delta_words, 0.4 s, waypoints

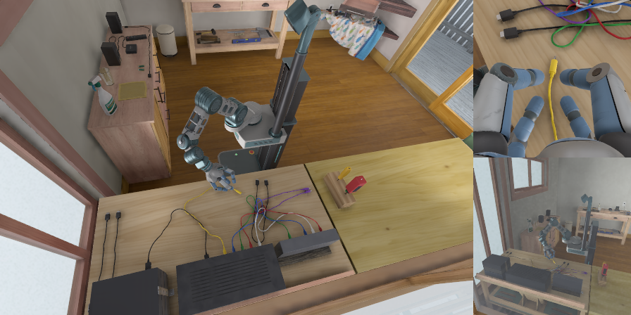R 28 1027 536, 68 71 -21, -68 50 -53, 40, tips 0 -28 158, 28 0 158, 0 31 158, -31 0 158. Base. Camera 1083, 5 82 57, 100 -7 0

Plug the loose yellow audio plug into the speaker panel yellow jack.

R right 43 up 12 near 16 tipnear 1 cw 7 tipright 3 close 2t500500500i500500500m500498500r502500499 B500500500
